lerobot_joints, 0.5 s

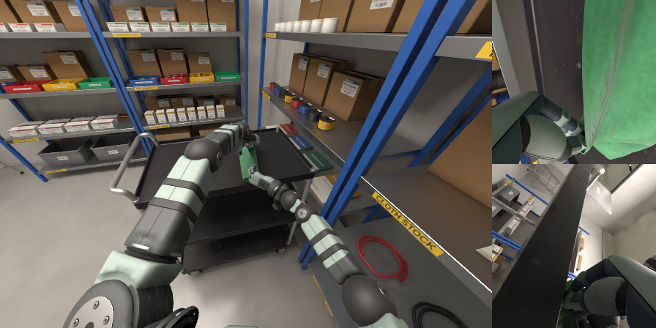R joints 62 -13 115 47 12 -22 160, 586 292 901, 74 66 -12, -59 73 35, 0, tips 11 39 105, 19 42 105, 1 41 106, -11 39 102. L joints 111 17 -4 40 -7 -25 -74, 747 410 894, 35 60 -72, -72 66 20, 0, tips 12 -33 105, 18 -39 104, 4 -42 106, -11 -38 102. Torso joints 616. Head 32 39. Camera 128 47 1360, 66 41 -63, 52 -85 0
{"right_j1.pos": 62.3, "right_j2.pos": -12.5, "right_j3.pos": 114.6, "right_j4.pos": 46.5, "right_j5.pos": 11.8, "right_j6.pos": -21.6, "right_j7.pos": 159.7, "right_grip.pos": 0, "right_thumb_x.pos": 11.4, "right_thumb_y.pos": 38.5, "right_thumb_z.pos": 104.8, "right_index_x.pos": 19.1, "right_index_y.pos": 42.3, "right_index_z.pos": 105.4, "right_middle_x.pos": 1.4, "right_middle_y.pos": 41.0, "right_middle_z.pos": 106.5, "right_ring_x.pos": -10.8, "right_ring_y.pos": 38.5, "right_ring_z.pos": 102.2, "left_j1.pos": 111.4, "left_j2.pos": 16.8, "left_j3.pos": -4.3, "left_j4.pos": 40.0, "left_j5.pos": -7.1, "left_j6.pos": -25.1, "left_j7.pos": -73.5, "left_grip.pos": 0, "left_thumb_x.pos": 12.0, "left_thumb_y.pos": -33.2, "left_thumb_z.pos": 104.7, "left_index_x.pos": 18.3, "left_index_y.pos": -38.7, "left_index_z.pos": 104.4, "left_middle_x.pos": 4.2, "left_middle_y.pos": -42.3, "left_middle_z.pos": 106.4, "left_ring_x.pos": -10.8, "left_ring_y.pos": -38.4, "left_ring_z.pos": 102.5, "t1.pos": 615.8, "pan.pos": 31.6, "tilt.pos": 39.0}

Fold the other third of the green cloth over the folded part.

{"right_j1.pos": 62.6, "right_j2.pos": -12.3, "right_j3.pos": 114.7, "right_j4.pos": 46.6, "right_j5.pos": 12.1, "right_j6.pos": -21.7, "right_j7.pos": 159.9, "right_grip.pos": 22, "right_thumb_x.pos": 12.5, "right_thumb_y.pos": 22.6, "right_thumb_z.pos": 104.5, "right_index_x.pos": 18.1, "right_index_y.pos": 56.3, "right_index_z.pos": 105.5, "right_middle_x.pos": 2.1, "right_middle_y.pos": 54.0, "right_middle_z.pos": 105.4, "right_ring_x.pos": -11.0, "right_ring_y.pos": 54.4, "right_ring_z.pos": 102.0, "left_j1.pos": 110.3, "left_j2.pos": 16.5, "left_j3.pos": -3.9, "left_j4.pos": 38.0, "left_j5.pos": -6.9, "left_j6.pos": -26.2, "left_j7.pos": -73.1, "left_grip.pos": 20, "left_thumb_x.pos": 13.1, "left_thumb_y.pos": -24.1, "left_thumb_z.pos": 104.1, "left_index_x.pos": 18.3, "left_index_y.pos": -54.5, "left_index_z.pos": 105.0, "left_middle_x.pos": 3.0, "left_middle_y.pos": -54.1, "left_middle_z.pos": 104.9, "left_ring_x.pos": -10.8, "left_ring_y.pos": -54.0, "left_ring_z.pos": 102.3, "t1.pos": 615.8, "pan.pos": 31.6, "tilt.pos": 39.0}
